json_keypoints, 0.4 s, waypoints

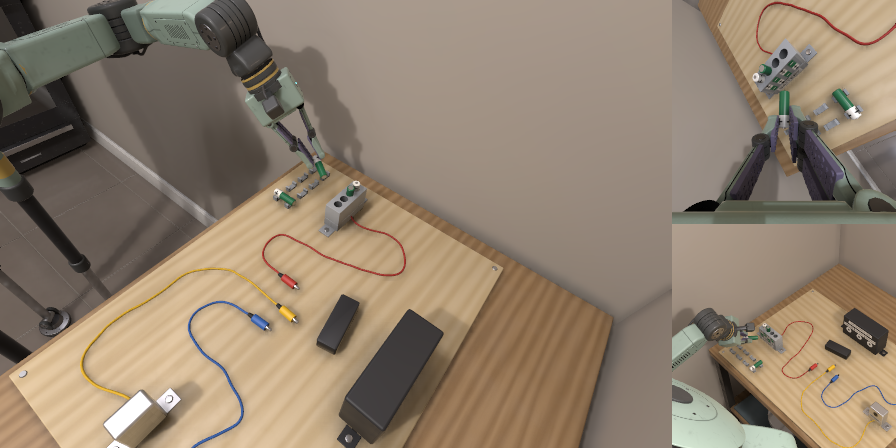R 762 50 90, 55 -19 -82, -84 -18 -52, 13. Base. Camera 733 -494 530, 11 64 -76, 99 -6 9
{"arm": {"points": [696.1, 73.1, 187.8, 775.4, 53.2, 98.5, 747.9, 47.2, 81.4]}, "base": [0.0, 0.0, 0.000]}

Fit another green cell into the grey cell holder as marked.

{"arm": {"points": [696.4, 24.5, 196.0, 788.8, 10.0, 119.5, 772.9, 23.9, 102.6]}, "base": [0.1, 0.1, 0.000]}
